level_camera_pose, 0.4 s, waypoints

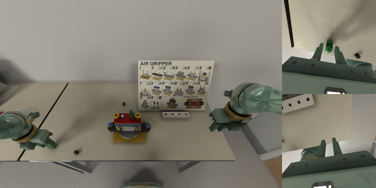R 321 450 207, 0 100 0, 100 0 1, 23. L -439 549 172, 0 100 0, 100 0 1, 37. Base. Head 0 48. Camera 592, 0 74 67, 100 0 0
R580613302500600500600500501023 L390637293500600500600500501037 B500500500 E500500

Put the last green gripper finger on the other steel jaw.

L390638293500600500600500501037
